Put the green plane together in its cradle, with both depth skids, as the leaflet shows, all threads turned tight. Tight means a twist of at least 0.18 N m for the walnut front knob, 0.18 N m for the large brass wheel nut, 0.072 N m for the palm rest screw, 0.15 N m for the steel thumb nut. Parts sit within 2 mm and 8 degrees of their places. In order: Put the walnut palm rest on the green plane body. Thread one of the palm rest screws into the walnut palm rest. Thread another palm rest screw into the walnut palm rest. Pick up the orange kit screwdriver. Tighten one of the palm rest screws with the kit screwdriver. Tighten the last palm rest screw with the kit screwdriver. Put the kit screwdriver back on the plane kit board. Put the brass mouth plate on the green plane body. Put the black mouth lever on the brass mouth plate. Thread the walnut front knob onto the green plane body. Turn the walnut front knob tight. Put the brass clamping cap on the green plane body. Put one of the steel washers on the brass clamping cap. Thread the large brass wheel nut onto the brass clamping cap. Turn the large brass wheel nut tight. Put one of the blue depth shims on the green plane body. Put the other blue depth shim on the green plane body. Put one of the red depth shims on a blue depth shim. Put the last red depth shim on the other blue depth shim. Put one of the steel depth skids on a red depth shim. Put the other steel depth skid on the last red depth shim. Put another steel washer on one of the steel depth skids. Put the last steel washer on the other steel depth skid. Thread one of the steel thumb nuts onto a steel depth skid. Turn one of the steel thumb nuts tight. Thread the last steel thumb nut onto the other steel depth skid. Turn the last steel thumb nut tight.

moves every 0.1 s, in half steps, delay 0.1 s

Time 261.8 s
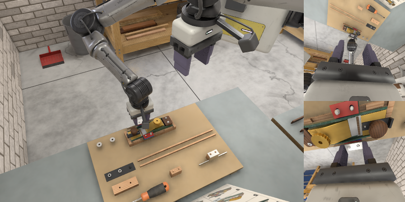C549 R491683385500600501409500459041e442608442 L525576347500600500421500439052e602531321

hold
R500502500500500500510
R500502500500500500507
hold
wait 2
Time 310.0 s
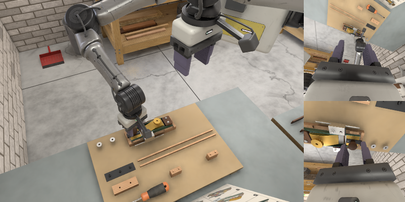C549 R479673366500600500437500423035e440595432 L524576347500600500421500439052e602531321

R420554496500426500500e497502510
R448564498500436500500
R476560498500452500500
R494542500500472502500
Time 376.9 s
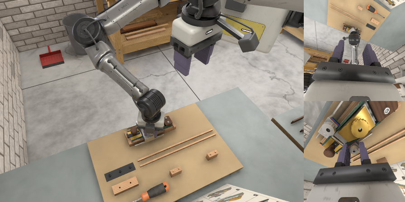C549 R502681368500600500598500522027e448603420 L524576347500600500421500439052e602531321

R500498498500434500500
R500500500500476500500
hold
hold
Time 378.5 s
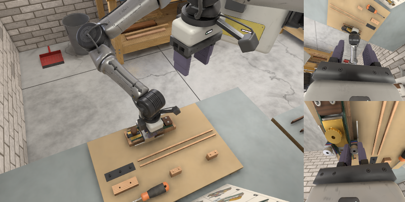C549 R502681368500600500517500401020e450616428 L524576347500600500421500439052e602531321

R504506500500622500500
R504506500500620500500
R504506500498620500500e515532517
R504506498498620500500
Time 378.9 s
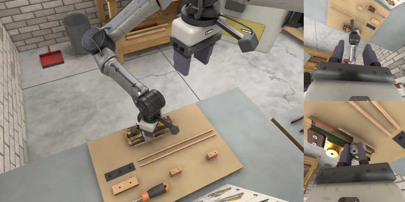C549 R502681368499600501442500419020e453623432 L524576347500600500421500439052e602531321

R502506498498620500500
R502506498498620500500
R502506498498622500500
R502506498498622500500e525536518
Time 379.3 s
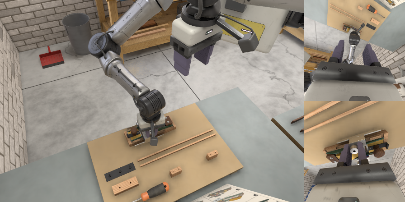C549 R502681368500600501400500494020e457631436 L525576347500600500421500439052e602531321

R502506498498620500500
R502506498500620500500
R502506498500622500500
R502506498498624500500
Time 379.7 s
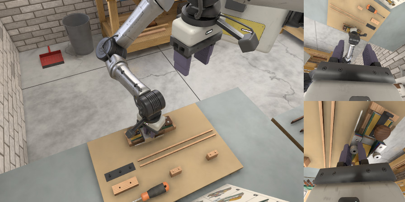C549 R502681368500600501441499581021e464639439 L524576347500600500421500439052e602531321

R502504500498624500500e539540517
R502504500498620500500
R500504498500622500500
R500502500500614500500
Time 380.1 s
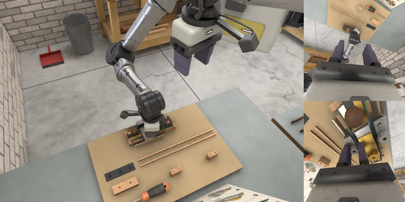C549 R502681368500600500527500596021e473648443 L524576347500600500421500439052e602531321

R502502500500574500500e531524508
hold
R500502502500506500500
hold
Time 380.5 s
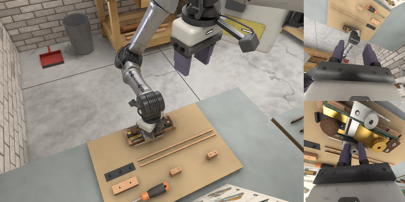C549 R502681367500600500556500583021e477651444 L525576347500600500421500439052e602531321

hold
R500502502500502500510
R500502502500502500506
hold
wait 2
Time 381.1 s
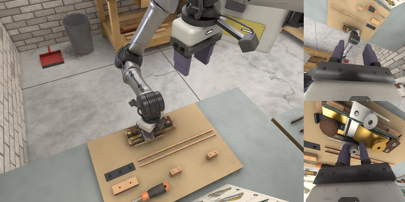C549 R502682368500600500556500583027e477651444 L525576347500600500421500439052e602531321

hold
R500492498
R500478500
R504458500500500500540
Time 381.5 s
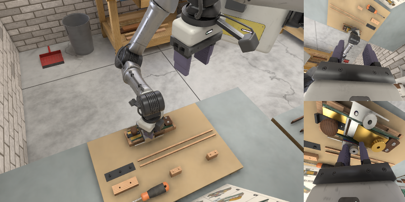C549 R502678368500600500556500583027e477651443 L525576347500600500421500439052e602531321

R514442501500500500540
R528426504500502500540e496490472
R538412505500504500540e465462455
R536422505500504500540e450446450
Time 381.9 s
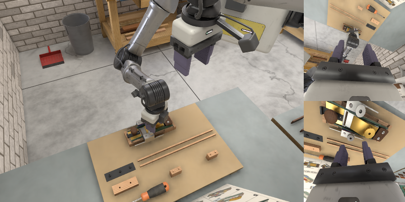C549 R508664369500600499557500582050e473647437 L525576347500600500421500439052e602531321

R526448506500502500540e461456463
R518476505502502500535e479476480
R510492503e493490491
hold
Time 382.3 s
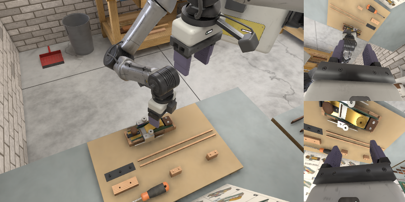C549 R512656369500600500559500581090e468640432 L525576347500600500421500439052e602531321

hold
hold
R500500500
hold
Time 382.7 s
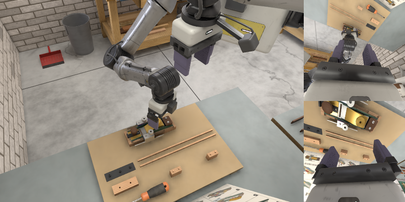C549 R512656369500600500559500581094e468640432 L525576347500600500421500439052e602531321

hold
hold
hold
hold
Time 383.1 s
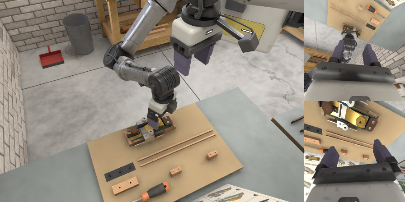C549 R512656369500600500559500581094e468640432 L525576347500600500421500439052e602531321

hold
hold
hold
hold
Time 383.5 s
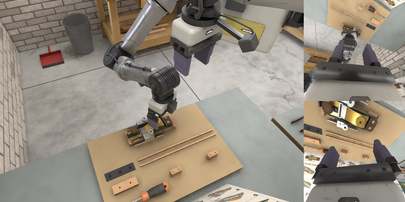C549 R512656369500600500559500581094e468640432 L525576347500600500421500439052e602531321

done
